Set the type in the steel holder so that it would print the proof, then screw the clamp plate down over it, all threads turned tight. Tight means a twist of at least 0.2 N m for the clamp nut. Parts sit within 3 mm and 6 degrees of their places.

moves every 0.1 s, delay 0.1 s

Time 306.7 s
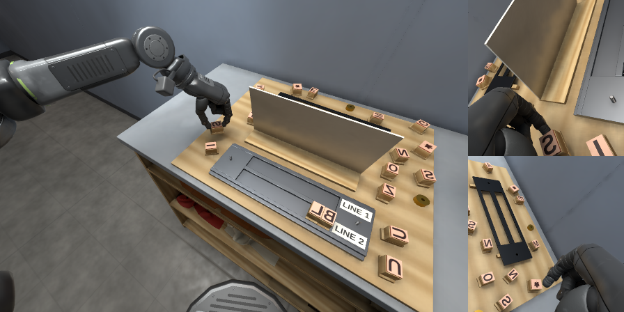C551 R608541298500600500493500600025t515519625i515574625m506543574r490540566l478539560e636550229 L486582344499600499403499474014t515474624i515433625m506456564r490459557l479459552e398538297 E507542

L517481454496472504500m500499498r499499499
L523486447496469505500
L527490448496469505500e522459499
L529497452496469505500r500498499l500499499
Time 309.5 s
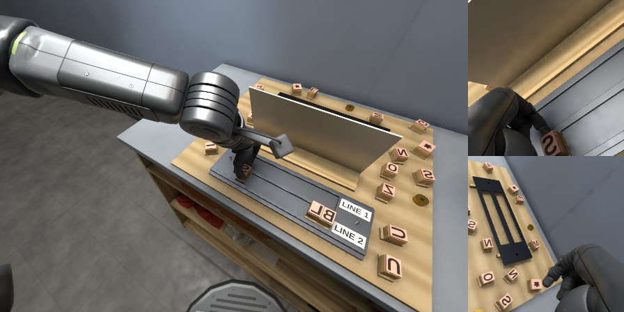C551 R608541298500600500493500600025t515519625i515574625m506543574r490540566l478539560e636550230 L504590314492599488446486417015t516475624i515434625m506455562r490457556l478458550e417519301 E507542

L497501498505500496500t500491498i501506498
L497501497505500497500t500497499i501502499
L497501496505500497500t500501500i500499500
L497500497t500501500i500499500
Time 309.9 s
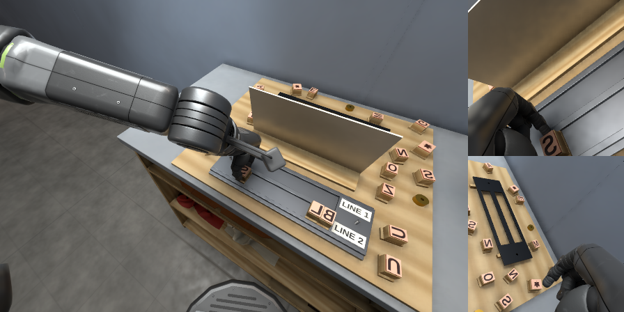C551 R608541298500600500493500600025t515519625i515574625m506543574r490540566l478539560e636550230 L503591313497600495446494416016t516475624i515434625m506455562r490457556l478458550e414520301 E507542

L498499498501500499500t500502500i500498500
L499499499t500502500i500498500
Lt500504500i500496500
Lt500503500i500496500m500501504r500501502l500501501
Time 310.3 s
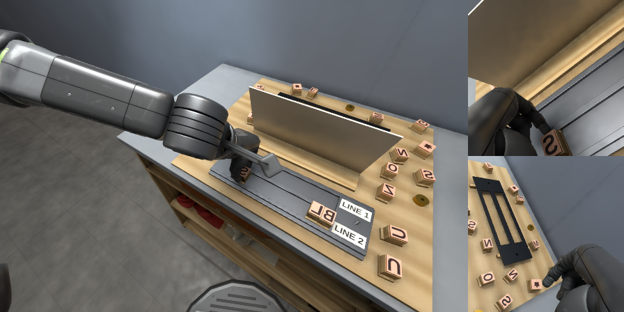C551 R608541298500600500493500600025t515519625i515574625m506543574r490540566l478539560e636550230 L503591312498600497446496416020t516478624i515430625m506455562r490457556l478458550e413520300 E507542

R500499502500503501500 L499494499m500502507r500502506l501502505
R502499508500509502500 L499485499m500501509r500501504l500502504
R505498517500516503500 L498472499501499500500t500501500i500497500r500503504l501502505e497484491
R508498525500524504500e496498521 L497459499501498500500m500499504r500502504l500500503e495477486
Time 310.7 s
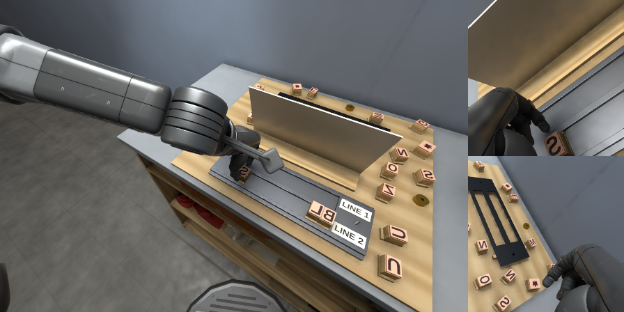C551 R609541301498600500501500600025t515519625i515574625m506543574r490540566l478539560e636551231 L503587312498600497446496416023t515480624i515427625m506457571r490458560l478460555e413519300 E507542

R511499531501530506500e495495522 L494450500500497500500m500500503l500500503e491475482
R512499534502533506500e495492521 L489445500500496500500m500500502l500500502e487478480
R512499535503534506500e494492523 L482445500500496500500r500500502e481482478
R512498536504535505500e492490524 L475447501500496500500l501500501e477487477
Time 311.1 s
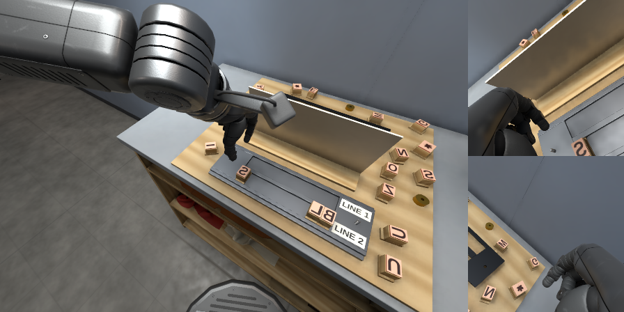C551 R613541314490599504542501591025t515519625i515574625m506543574r490540566l478539560e634549240 L500567312498600498450497414025t515481624i515425625m506457574r490460564l478461558e409510293 E507542

R512499536505535505500e491490524 L467453502500496500500l501500501e473493476
R512501535505534504500e489491527 L460459503501496500500r500499501
R512505534506534503500e489493525 L454466503501496500500
R511510534506535503500e488493525 L449473504500496500500
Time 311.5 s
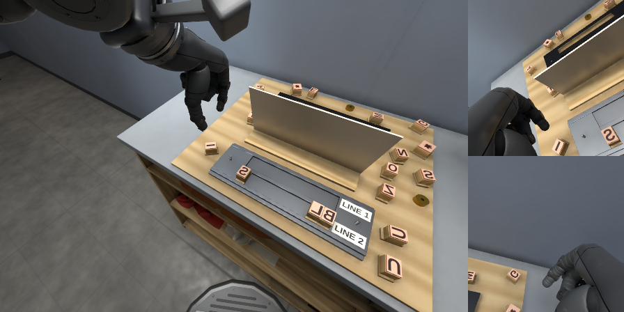C551 R619542331488598517583501555025t515519625i515574625m506543574r490540566l478539560e629544253 L484547314499600498455498410025t515481624i515425625m506457574r490460566l479461559e395508280 E507542

R510516531507535502500 L445481504500496500500
R508522528507535501500 L443486504500496500500
R506528523507535500500 L442492504501496500500
R505532519507534500500e486507522 L442496504501496500500e469527472
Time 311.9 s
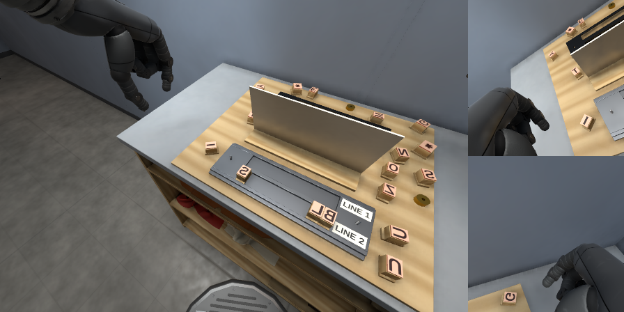C551 R623549343496596529599500515025t515519625i515574625m506543574r490540566l478539560e625544261 L464541315500600498460498408025t515481624i515425625m506457574r490460566l479461559e383514272 E507542

R503535515507534499500e488499517 L442498504500496500500
R502536512507535499500e487491516 L442499503500496500500
R501537509507535498500e485488517 L443500504500496501500
R500537507507534497500e482488520 L443499505501496501500
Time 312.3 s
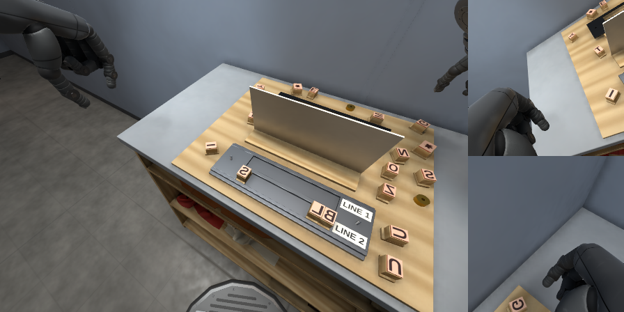C551 R625564349513593536594500466025t515519625i515574625m506543574r490540566l478539560e620545269 L440541317500600499465499406025t515481624i515425625m506457574r490460566l479461559e372527260 E507542

R500537504506533496500e478492524 L444499504501496500500
R499535502505532496500e475497525 L446499504500496500500
R499530501505528496500e476501523 L454498503500497500500
R499523500503521497500e479503520 L466499502500497501500
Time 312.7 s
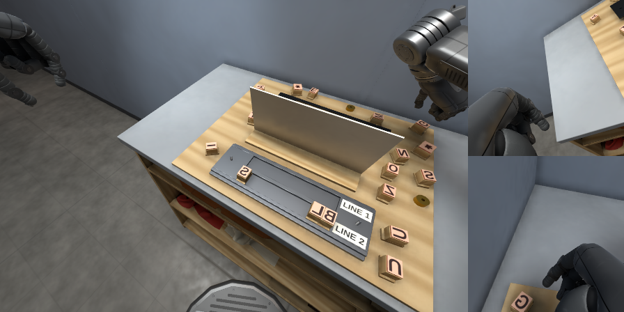C551 R626581351536588531565500424025t515519625i515574625m506543574r490540566l478539560e609542280 L415541319501600499471500404025t515481624i515425625m506457574r490460566l479461559e366539249 E507542

R500514500502513498500e486503512 L480499500
L492498499
hold
R501500498
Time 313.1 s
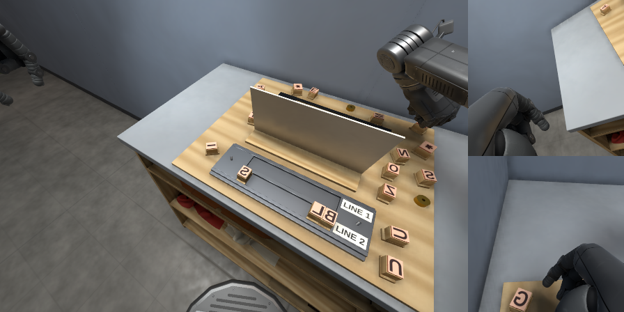C551 R626584351542587528556500417025t515519625i515574625m506543574r490540566l478539560e605542283 L409541319500600500472500404025t515481624i515425625m506457574r490460566l479461559e365541248 E507542

hold
R501500499500500500500
hold
R500499499 L502498499
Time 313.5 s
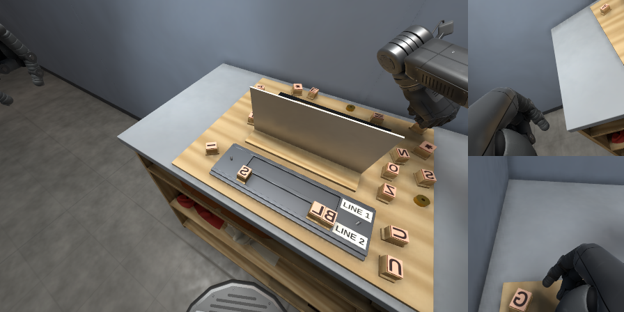C551 R626585351541587528556500417025t515519625i515574625m506543574r490540566l478539560e605542283 L410541319500600499472499404025t515481624i515425625m506457574r490460566l479461559e365541248 E507542

L503498499
hold
hold
hold
R506505501500502500500
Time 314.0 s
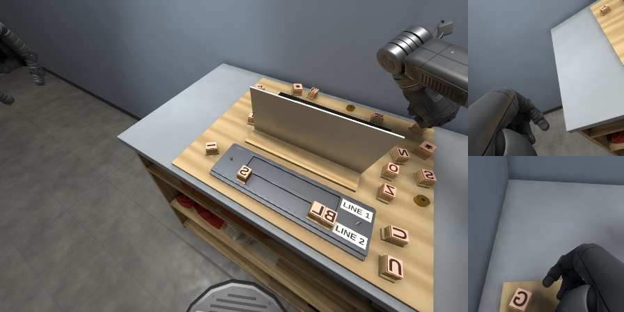C551 R626585351541587528556500417025t515519625i515574625m506543574r490540566l478539560e605542283 L410541319500600499472499404025t515481624i515425625m506457574r490460566l479461559e365540248 E507542

R512511503500503500500
R514515504
R512514504
R509512503
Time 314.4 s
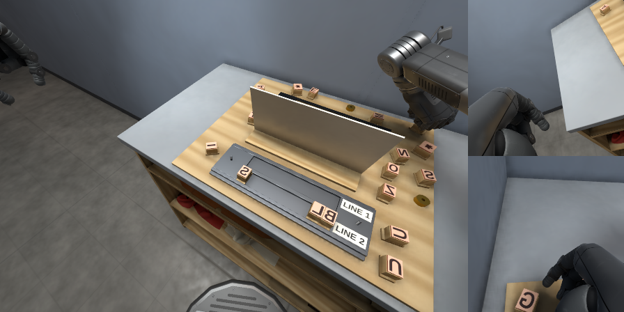C551 R629588353542587527554500416025t515519625i515574625m506543574r490540566l478539560e603545285 L410541319500600499472499404025t515481624i515425625m506457574r490460566l479461559e365540248 E507542

R506509502t500503500i500498500
R504506501t500504500i500497500
Rt501509499i501492499m500500498r500501498l501500498
R501500500t500504500i500496500m500500501r500500501l501500500
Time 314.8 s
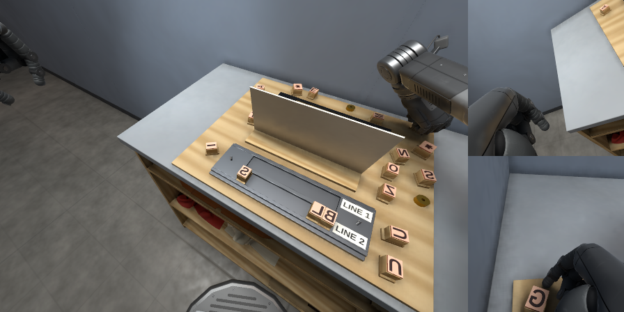C551 R632593354542587527554500416022t515521625i515573625m506543574r490540566l478539560e602547286 L410541319500600499472499404025t515481624i515425625m506457574r490460566l479461559e365541248 E507542

Rt500504500i500496500r500500501
Rt499500500i500501500l500500501
Rt500504499i500496499m500500499r500500499l500500499
Rt501508498i501492498m500500497r500500497l500500497
Rt501510498i501490498
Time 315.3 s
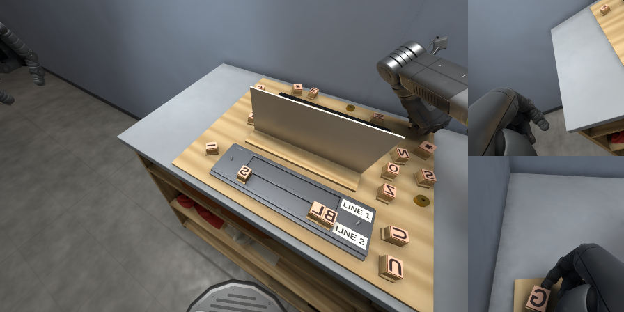C551 R632593354542587527554500416015t515526624i515568625m507543574r490540566l479539559e602547286 L410541319500600499472499404025t515481624i515425625m506457574r490460566l479461559e365541248 E507542

Rt501510498i501490498m500500497r500500497l501500497
Rm500500497r500500497
R501497499t501510498i501490498m500500497l501501498
R501495499m500500497r500500497l500500498
R500487499
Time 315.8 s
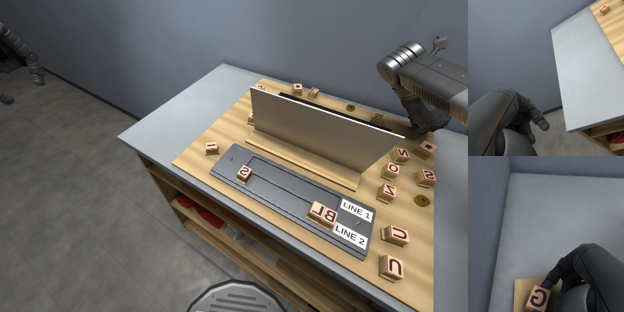C551 R632593354542587527554500416013t515527624i515567625m507543569r490540561l479540555e602547286 L410541319500600499472499404025t515481624i515425625m506457574r490460566l479461559e365541248 E507542

R499479498m500500497r500501497l500500498
R493473496500496501500
R484470494499492501500m500500497r500501498l500501498e510481489
R470471490499485501500e516479484
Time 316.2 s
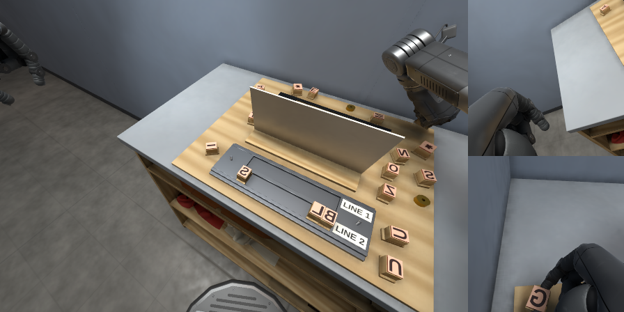C551 R630584354541587528557500418013t515527624i515567625m507543565r490541558l479540553e605542283 L410541319500600499472499404025t515481624i515425625m506457574r490460566l479461559e365540248 E507542

R459474486499481501500e517477481
R453476482499479501500t500510497m500501499r499501499l500501499e514473481
R452476481498478502500e510473483
R452475480498478502500e507475483
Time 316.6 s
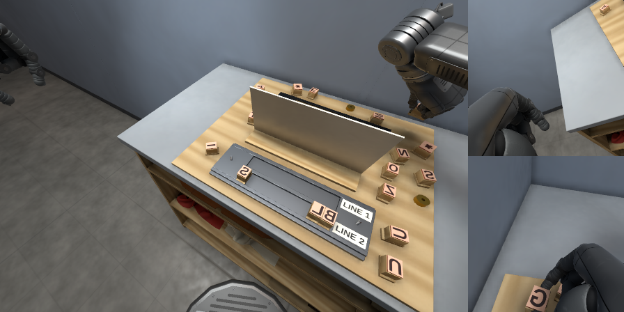C551 R616575349533587536574499433013t515527624i515567625m507544564r490541557l478541551e610534278 L410541319500600499472499404025t515481624i515425625m506457574r490460566l479461559e365541248 E507542

R454474480499478502500m500501499r500502499e503474486
R455471480499478502500e499464483
R456471479499478503500e495460482
R456471479498478503500e492458480
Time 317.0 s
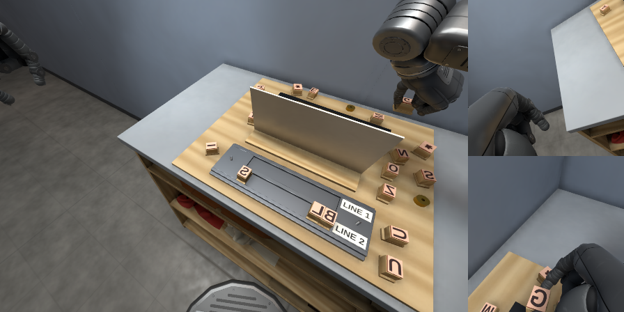C551 R593563340517589543593500463014t515527624i515567625m507545562r490543556l478541551e611518269 L410541319500600499472499404025t515481624i515425625m506457574r490460566l479461559e365540248 E507542

R457471478499479503500e489458478
R457471477499479503500e490464478
R457471476499479503500e493475482
R457473477499480503500e496484487
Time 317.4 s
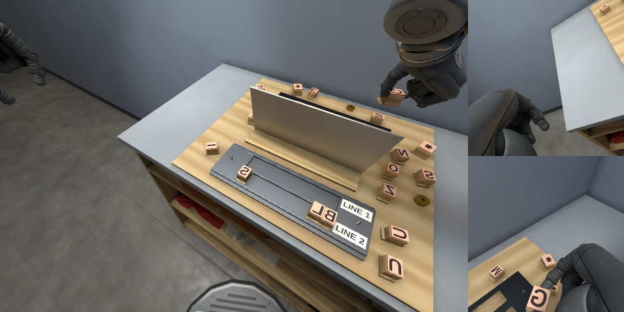C551 R575551331500590544600503493014t515527624i515567625m507545562r490543556l478541551e608503260 L410541320500600499472499404025t515481624i515425625m506457574r490460566l479461559e365540249 E507542

R457476476499480503500e495487490
R455481476499480503500e495489493
R454486476500480503500e493490496
R453495476500480503500e492492500
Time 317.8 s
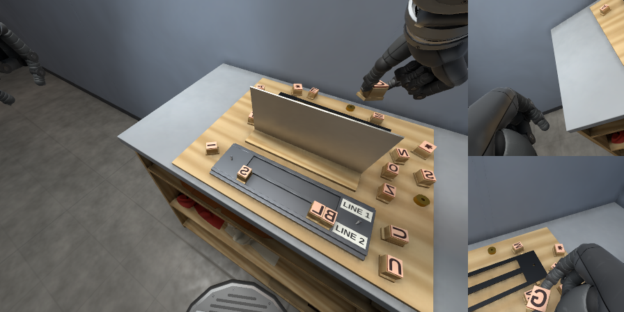C551 R558543323486590542598507518014t515527624i515567625m507545562r490543556l478541551e606499258 L410541320500600499472499404025t515481624i515425625m506457574r490460566l479461559e365540249 E507542

R452505477500480503500e491495504
R454517481499480503500e491502513
R457526485499480503500e492508519
R461534488500481504500
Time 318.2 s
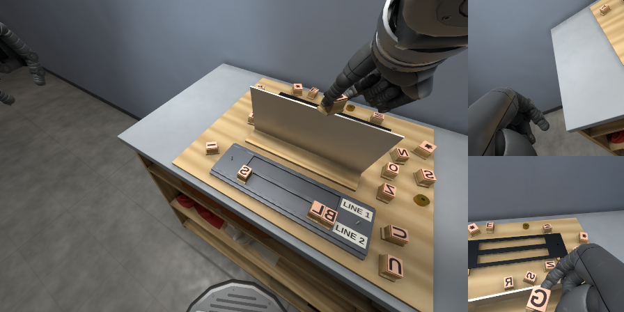C551 R535546312471589534587510548014t515527624i515567625m507545562r490543556l478541551e601498262 L410541320500600500472500404025t515481624i515425625m506457574r490460566l479461559e366540249 E507542

R464540491500481504500
R466544493500481504500
R469545496500481504500
R473545498500482504500e492521524
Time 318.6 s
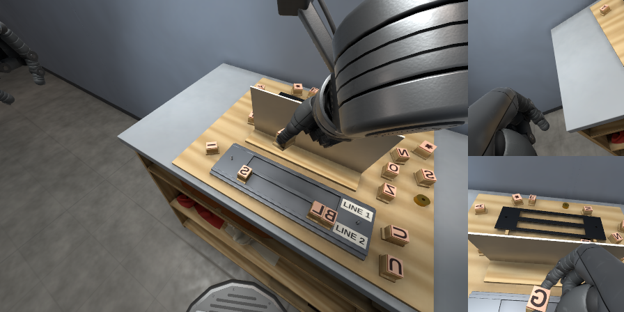C551 R521561309460588526573514567014t515527624i515567625m507545562r490543556l478541551e598503269 L410541319500600500472500404025t515481624i515425625m506457574r490460566l479461559e365540249 E507542

R477543499500484503500
R484535499501488502500
R491526499501493502500
R497513499
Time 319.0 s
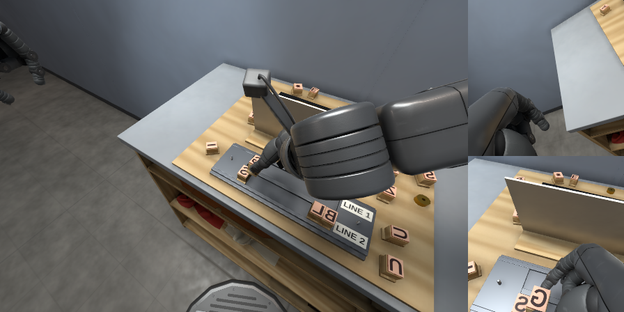C551 R511578307452586516555516582014t515527624i515567625m507545562r490543556l478541551e595511279 L410541319500600499472499404025t515481624i515425625m506457574r490460566l479461559e366540249 E507542

hold
R502499500500500500500t502510498i501489497
hold
hold
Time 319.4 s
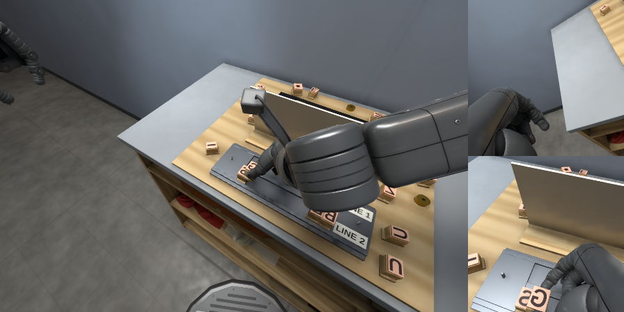C551 R510582308450585515553517583014t515527624i515567625m507545562r490543556l478541551e595514281 L410541319500600500472500404025t515481624i515425625m506457574r490460566l479461559e366540249 E507542

R503505499500501500500
R504511498500502500500
R502514498500502500500
R500513499
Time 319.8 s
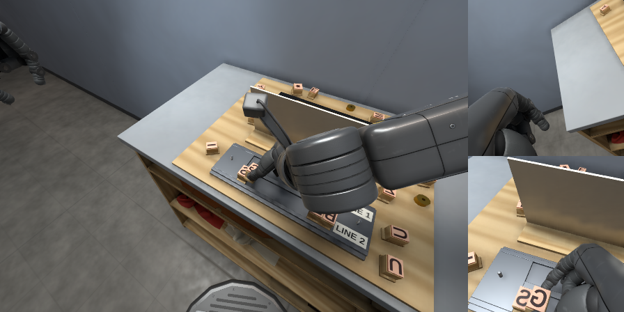C551 R510584307450586515554517582014t515527624i515567625m507545562r490543556l478541551e595515281 L410541319500600499472499404025t515481624i515425625m506457574r490460566l479461559e366540249 E507542

R499510500
R499507501e496502504
R499503501e495499502
R500501501
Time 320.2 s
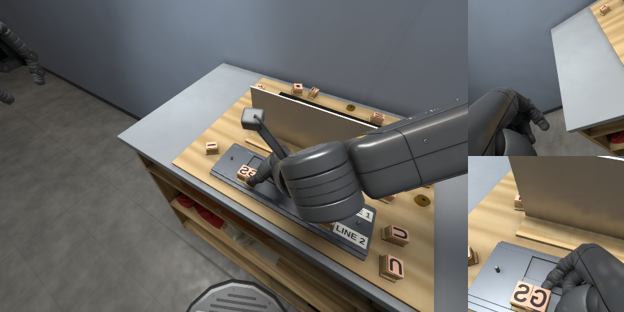C551 R510589308451586516555517582014t515527624i515567625m507545562r490543556l478541551e592518284 L410541320500600499472500404025t515481624i515425625m506457574r490460566l479461559e365540249 E507542

R501500502
R502499503
R502500502
hold
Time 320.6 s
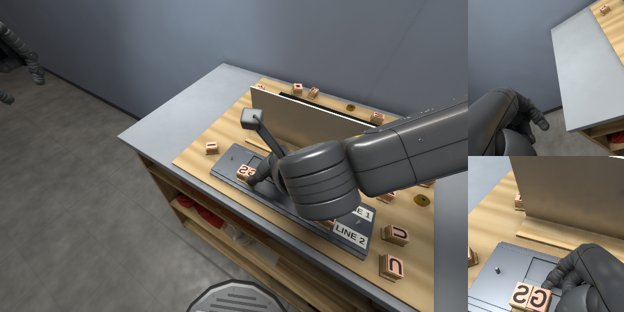C551 R510589309451586516555517582014t515527624i515567625m507545562r490543556l478541551e593518284 L410541319500600499472500404025t515481624i515425625m506457574r490460566l479461559e365540249 E507542

R501501500502500498500
R500501499505500497500
R499501497506500497500
R498501496505500497500t500508498i501493498
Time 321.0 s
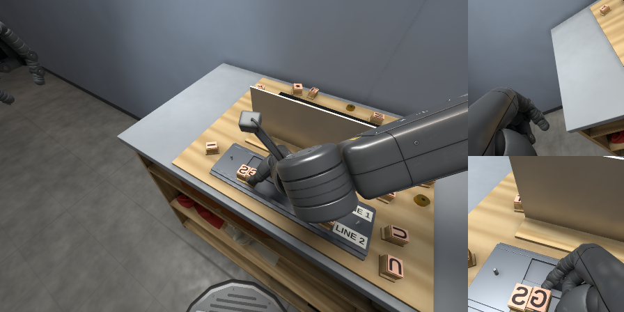C551 R510590309453586518555513582014t515527624i515567625m507545562r490543556l478541551e591518285 L410541319500600500472500404025t515481624i515425625m506457574r490460566l479461559e365540249 E507542

R498501496505500497500t500502500i501497500
R498501496505500497500t500499500i500499500e488505508
R499501497503500498500t500498500i500500499
Rt500497500i500501500
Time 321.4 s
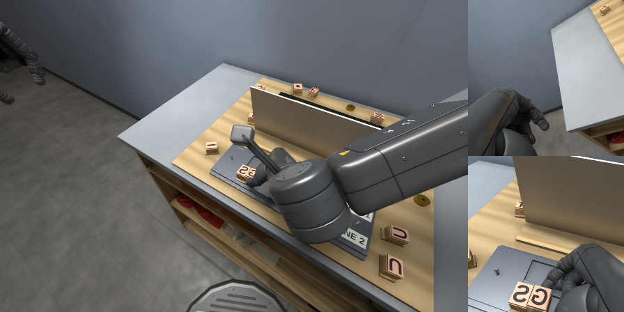C551 R510590308456586525556504583015t515527624i515569625m507545562r490543556l478541551e587518287 L410541320500600499472499404025t515481624i515425625m506457574r490460566l479461559e365540249 E507542

Rt500497500i500502500
Rt500496500i500503500
Ri500502500m500499502r500499502l500499501
Rt500497500m500499507r500498504l500499504
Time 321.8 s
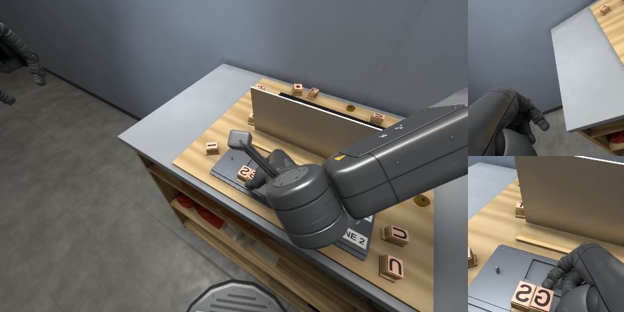C551 R509591308457587525556503583020t515523624i515571625m507545562r490543556l478541551e586519288 L410541320500600499472499404025t515481624i515425625m506457574r490460566l479461559e366540249 E507542

Ri500501500m500499508r500496505l500499503
R503500499m500499507r500499506l501499505
Rm500500505r500500504l501500503
Rm500500502r500501503l500500503
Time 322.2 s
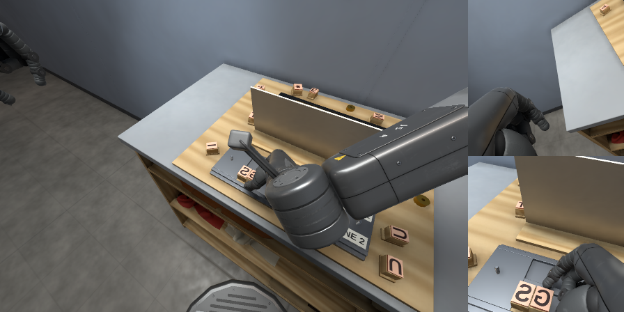C551 R510591308457587525556503583023t515521624i515573625m507543571r490540561l478540555e587519287 L410541320500600499472499404025t515481624i515425625m506457574r490460566l479461559e366540249 E507542

R501499499m500500502r500500502l500500502
Rr500500502
hold
Rt500501500l501499501
Rt501505500i501495500m500500499r500500499l501500500
R501499499499500501500t500501500i501500500m499500500r500499501l501500501
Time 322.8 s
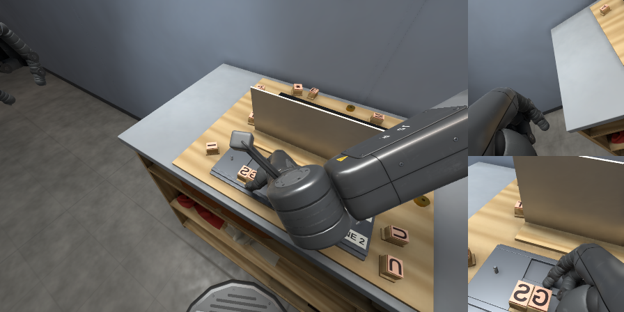C551 R510591308457587525556503583022t515521624i515573625m507543574r490541565l479539559e587519287 L410541320500600499472499404025t515481624i515425625m506457574r490460566l479461559e366540249 E507542

R500499500496499503500t501504500i501496500r500499500l501500500
R500499500493499504500t500498500i500502500r500500501l500500501
R500498501492499505500
R500498500494499504500i499502500
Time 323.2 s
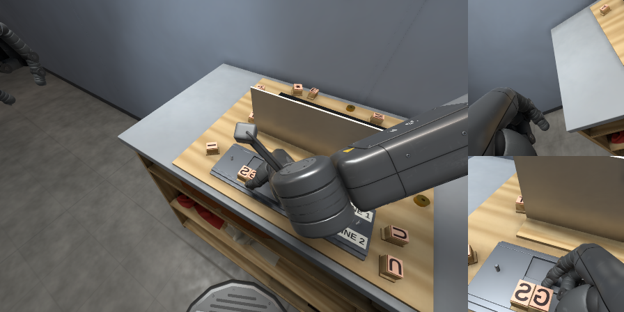C551 R509591308452586518554513583020t515522624i516572625m506543574r490540566l479539560e591520286 L410541320500600499472499404025t515481624i515425625m506457574r490460566l479461559e366540249 E507542

R501498500497499503500
hold
R501499499
hold
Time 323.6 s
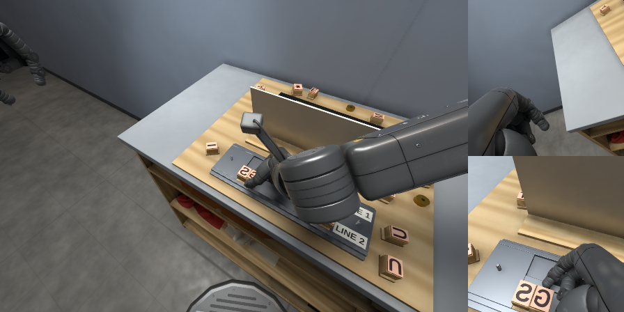C551 R509590308450585515553517583022t515521624i515573625m506543574r490540566l479539560e594521285 L410541320500600499472499404025t515481624i515425625m506457574r490460566l479461559e366540249 E507542

Rt500504500i500496500
hold
Rt500504500i500496500
Rt500503500i500496500
Rt500503500i500496500
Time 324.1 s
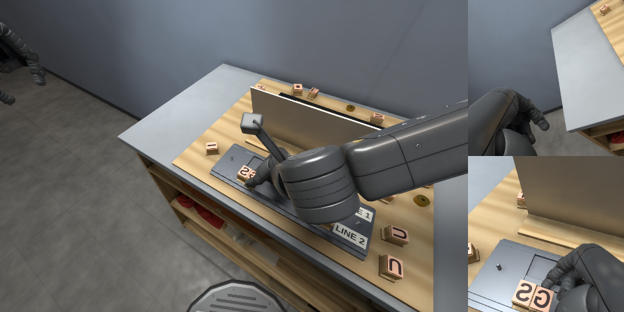C551 R509591308450585515553517583016t515525624i515569625m506543574r490540566l479539560e594521285 L410541320500600499472499404025t515481624i515425625m506457574r490460566l479461559e366540249 E507542

Ri500497499r500500499l500500499
Rt501506498i501493498m500501498r500500497l500500498
Rt500510497i501490497m501500497l501500497
Ri501491498m501500497r500500497
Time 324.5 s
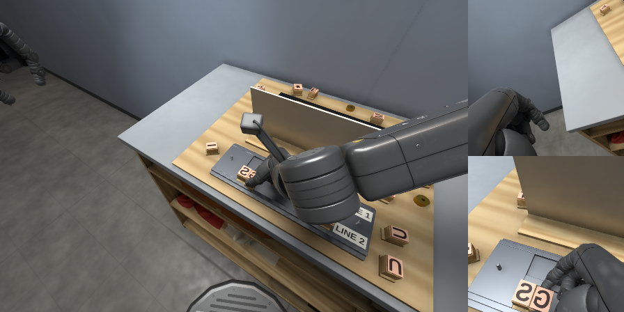C551 R509591308450585515553517583014t515526624i516568625m506544572r490540564l479539558e594521285 L410541320500600499472499404025t515481624i515425625m506457574r490460566l479461559e366540249 E507542

Ri501490498m500500497r500500497l501501498
Rt501509498m500500497r500500497l500500498
R501498499m500500497r500500497l500500498
R501497500m500500497r500500497l500500498
